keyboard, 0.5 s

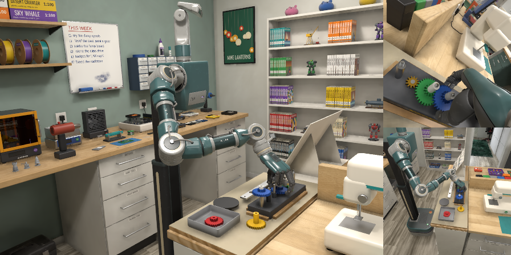R 307 484 1137, -1 100 0, 69 1 -72, 57, tips 14 10 125, 23 82 125, 6 82 125, -10 43 56, -22 42 51. Base. Camera 550, -1 20 98, 100 5 0

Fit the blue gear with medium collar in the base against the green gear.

> d1 f1 w1 z9 thumb 0 -18 1 index 0 12 0 middle 0 11 1
